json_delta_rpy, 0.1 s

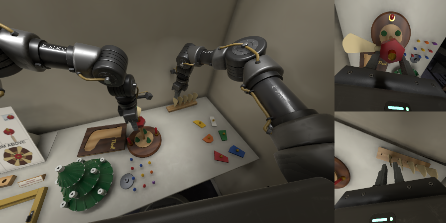R 694 -166 130, 13 12 -98, 68 -73 0, 18. L 462 88 184, 0 0 -100, -100 -9 0, 51. Base. Camera 129 -12 606, 67 -10 -74, -15 -99 0

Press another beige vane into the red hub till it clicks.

{"right": {"position": {"x": 0.7, "y": 0.4, "z": -5.1}}, "left": {"grip": 0.38}}
